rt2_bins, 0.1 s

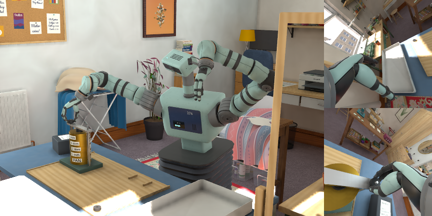R 507 -431 1042, 0 0 -100, 70 -71 0, 21, tips 12 23 104, 19 56 105, 4 57 105. L 450 237 1233, 0 0 -100, -96 -27 0, 81, tips 13 10 103, 18 -89 104, 3 -90 105. Base. Camera 1831 925 1557, -82 -52 -24, -53 85 1

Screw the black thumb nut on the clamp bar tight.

0 128 128 128 128 128 142 191 128 123 129 128 131 129 128 130 129 128 128 128 128 128 128 0 128 128 128 128 128 128 128 128 128 128 128 128
